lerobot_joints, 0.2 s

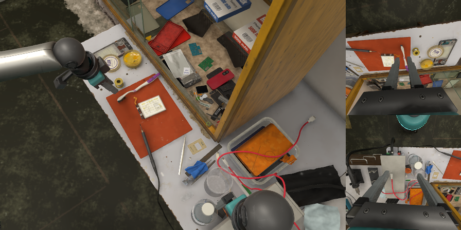R joints 101 25 -85 84 -81 101 -120, 445 -63 223, 0 0 -100, 0 100 0, 80. L joints -16 90 12 103 85 -70 16, 384 439 104, 30 1 -95, -3 100 0, 21. Torso joints 156. Camera 304 -23 878, 23 34 -91, 86 -51 2
{"right_j1.pos": 101.3, "right_j2.pos": 25.1, "right_j3.pos": -84.5, "right_j4.pos": 83.9, "right_j5.pos": -80.8, "right_j6.pos": 101.1, "right_j7.pos": -119.8, "right_grip.pos": 100, "left_j1.pos": -15.7, "left_j2.pos": 90.4, "left_j3.pos": 12.4, "left_j4.pos": 103.0, "left_j5.pos": 84.8, "left_j6.pos": -70.0, "left_j7.pos": 16.0, "left_grip.pos": 26, "t1.pos": 155.7}

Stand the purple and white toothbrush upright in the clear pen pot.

{"right_j1.pos": 101.3, "right_j2.pos": 26.5, "right_j3.pos": -84.4, "right_j4.pos": 84.6, "right_j5.pos": -80.8, "right_j6.pos": 101.4, "right_j7.pos": -120.5, "right_grip.pos": 100, "left_j1.pos": -17.9, "left_j2.pos": 80.8, "left_j3.pos": 12.7, "left_j4.pos": 105.1, "left_j5.pos": 72.3, "left_j6.pos": -62.1, "left_j7.pos": 18.1, "left_grip.pos": 22, "t1.pos": 155.6}
